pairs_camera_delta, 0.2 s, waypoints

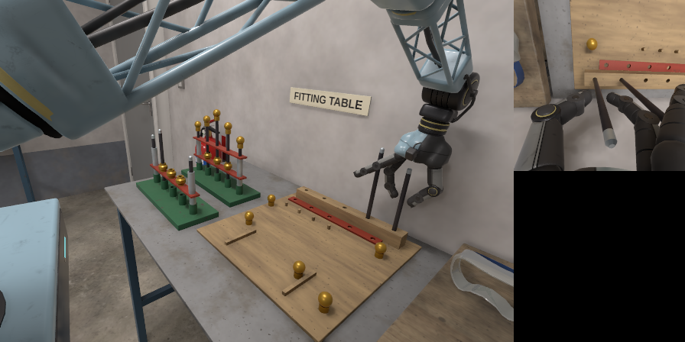R 391 63 731, -12 89 45, -64 -42 65, 25, tips 0 -25 175, 30 124 157, 0 23 178, -30 125 157. Camera 466, 4 -93 -36

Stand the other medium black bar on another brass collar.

position x=+0 y=+17 z=+7 rotation rx=+0.1 ry=+0.1 rz=-0.1 grip=+1 thumb thumb_x=+0 thumb_y=-1 thumb_z=+0 index index_x=+0 index_y=-1 index_z=+0 middle middle_x=+0 middle_y=+0 middle_z=+0 ring ring_x=+0 ring_y=-1 ring_z=+0
